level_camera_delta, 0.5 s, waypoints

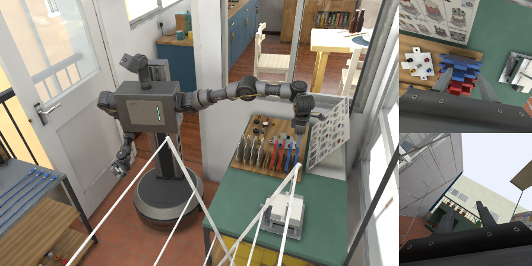R -572 1149 1208, 7 -56 -83, -61 -68 40, 50. L 435 874 1083, 4 100 -2, -38 0 -93, 58. Base. Camera 1862, -4 59 80, 100 6 0

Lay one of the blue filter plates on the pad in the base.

R499501500500500500500 L511522511502500505500 B500500500
